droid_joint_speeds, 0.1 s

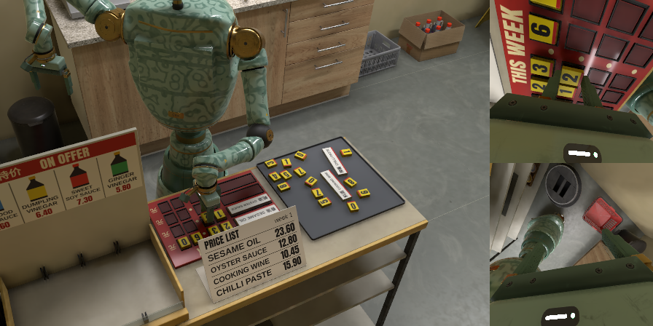R joints 22 125 -21 138 -89 77 -170, 273 -388 1100, 0 0 -100, 0 -100 0, 110. L joints 34 18 -28 89 80 -136 28, 479 210 847, 0 0 -100, -76 -65 0, 39. Torso joints 369. Base. Camera 1574 554 2140, -72 -15 -68, -22 97 3

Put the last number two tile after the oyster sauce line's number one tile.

[0.00, 0.00, 0.00, 0.00, 0.00, 0.00, 0.00, 0.00, -0.01, -0.03, -0.03, -0.09, -0.14, 0.16, -0.12, 0.74, 0.000, 0.000, 0.000, 0.00]
